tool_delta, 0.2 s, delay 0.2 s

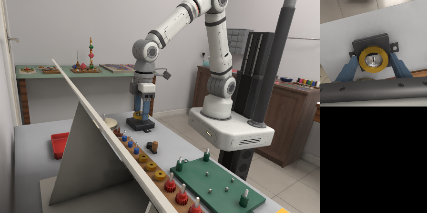R -44 271 704, 0 100 0, 44 0 -90, 66. Camera 323, 3 32 95, 100 -10 0

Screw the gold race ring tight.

R500500500500500502482
